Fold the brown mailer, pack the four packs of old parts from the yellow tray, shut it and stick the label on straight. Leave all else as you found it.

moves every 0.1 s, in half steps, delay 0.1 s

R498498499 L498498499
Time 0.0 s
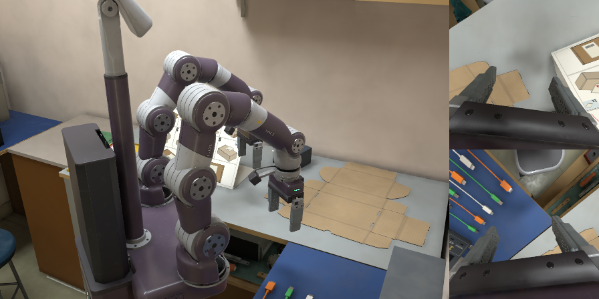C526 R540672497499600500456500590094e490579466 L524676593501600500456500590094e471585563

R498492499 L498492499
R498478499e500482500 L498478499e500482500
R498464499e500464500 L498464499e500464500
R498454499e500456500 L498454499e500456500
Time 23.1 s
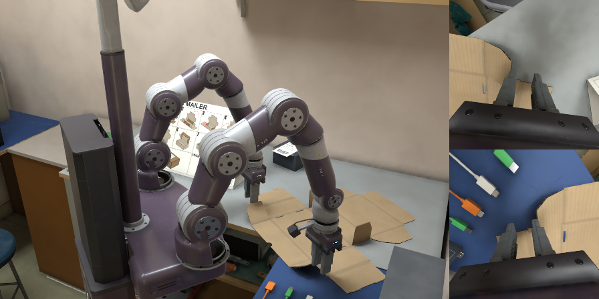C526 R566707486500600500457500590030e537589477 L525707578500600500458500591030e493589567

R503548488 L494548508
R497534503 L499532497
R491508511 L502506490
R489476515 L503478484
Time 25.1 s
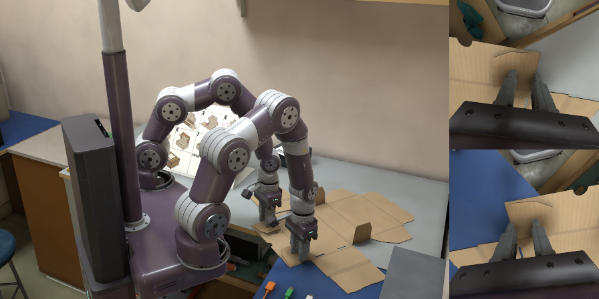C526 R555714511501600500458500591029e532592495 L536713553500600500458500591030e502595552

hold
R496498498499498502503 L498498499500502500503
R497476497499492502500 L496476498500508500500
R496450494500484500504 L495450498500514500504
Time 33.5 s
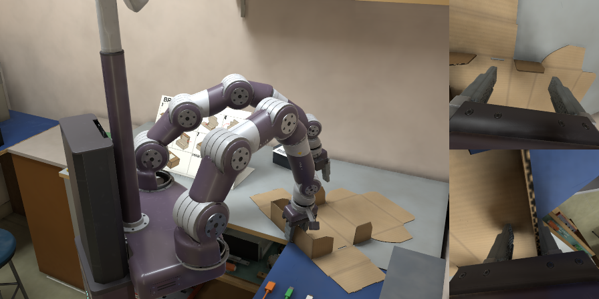C526 R555715537492597521410502457040e533600501 L581695579516598508589482543092e513605563

L511554505496500509500
L504560502495500511500
L502562501493500510500
L500556500494500508500
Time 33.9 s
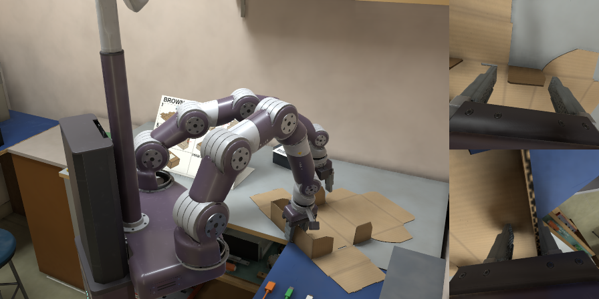C526 R555715537492597521410502457040e533600501 L583707580508600504590491543092e519618565

L493536497498500505500
L486512492498500504500
L486488492
L488476492499500502497
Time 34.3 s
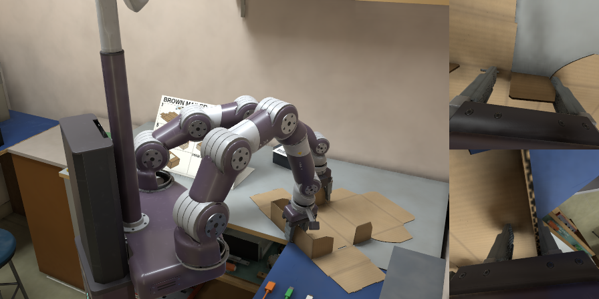C526 R555715537492597521410502457040e533600501 L581710579506600502590494543093e519619565

L484470491
L481470489
L477472488
L472476485
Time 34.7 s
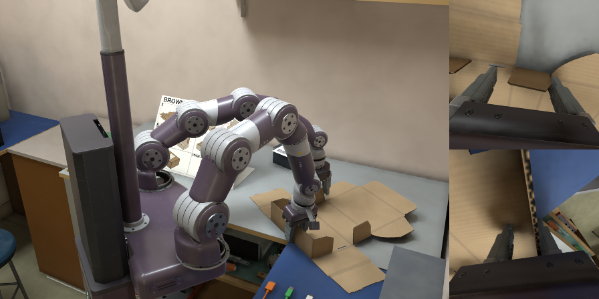C526 R555715537492597521410502457040e533600501 L579703577507600503590492543091e516612564

L468480484497500507500
L466484483496500509500
L464486482495500511500
L464490482
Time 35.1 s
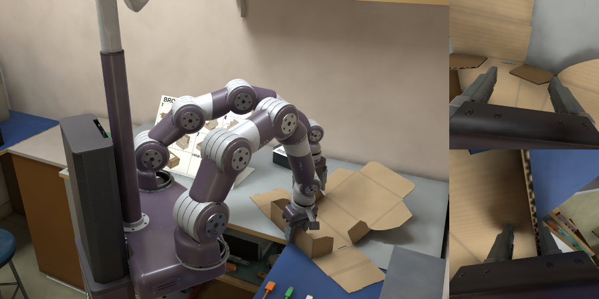C526 R555715537492597521410502457040e533600501 L574698575505600502590495543091e513605562

L462494481496500509500
L461498480496500509500
L461502480
L462506481497500507487
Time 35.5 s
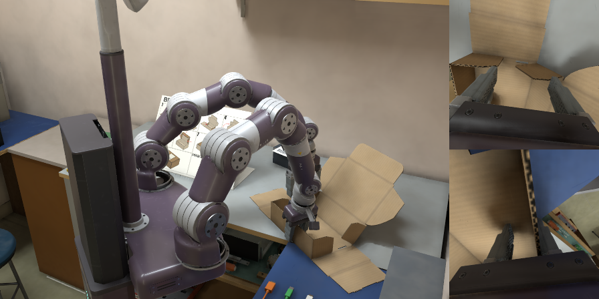C526 R555715537492597521410502457040e533600501 L568695571503600501590497543091e510601561

L462512481
L464516482498500505483
L473516486
L484514493498500504492
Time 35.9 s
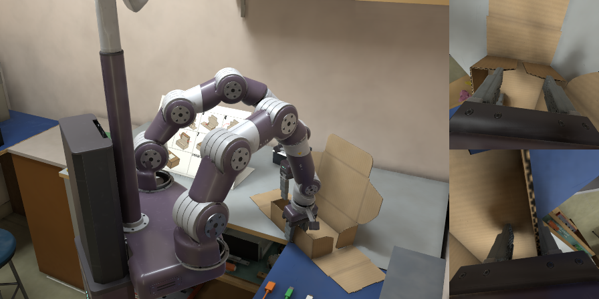C526 R555715537492597521410502457040e533600501 L560697568502600501590498543072e506597559

L489512495
L489512495
L489512495
hold
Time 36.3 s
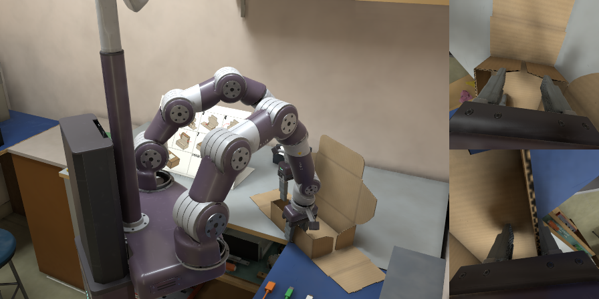C526 R555715536493597521410502457041e533600501 L559697567502600501590498543063e506596559

hold
hold
R501504503 L494516495498498504497
R501490503 L494520495
R494458499
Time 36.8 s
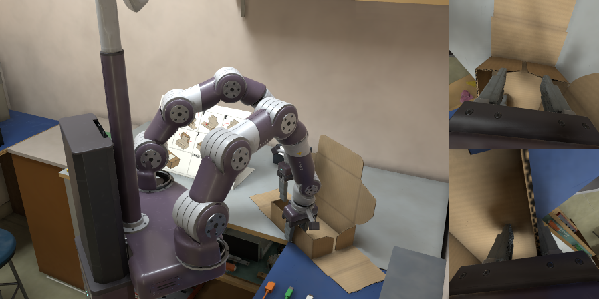C526 R555714537492598521410502457041e533599501 L559697567501600500590499544059e506596559

R486426496 L495518498499500502500
R479414493
R483416488
R503434473496508500500
